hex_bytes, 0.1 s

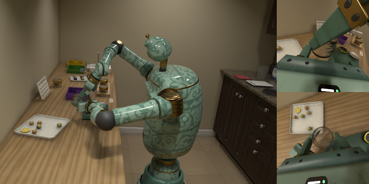R -290 561 1474, -57 82 -3, -4 0 100, 76. L -297 597 1474, -65 12 75, 75 -1 66, 62. Base. Camera 1596, 3 32 95, 100 -10 0

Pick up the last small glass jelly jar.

8447FE7AC8008008004E8800800800800800800862800800800
